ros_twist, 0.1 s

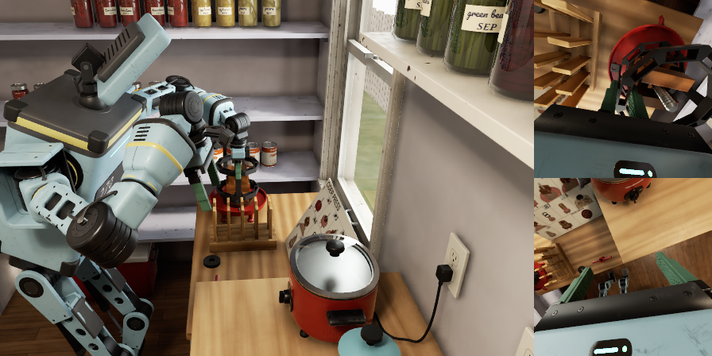R 443 -234 489, 26 0 -97, 0 -100 0, 110. L 415 412 208, -1 0 -100, -17 99 0, 19. Base. Camera 638 -1146 1004, -6 89 -46, 100 8 1

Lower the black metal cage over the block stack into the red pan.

right_twist: {linear: {x: 0.000, y: 0.000, z: 0.000}, angular: {x: 0.00, y: 0.00, z: 0.00}}
right_gripper: {position: 0.110}
left_twist: {linear: {x: -0.005, y: -0.004, z: -0.027}, angular: {x: 0.00, y: 0.00, z: 0.00}}
left_gripper: {position: 0.010}
cmd_vel: {linear: {x: 0.000, y: 0.000}, angular: {z: 0.00}}
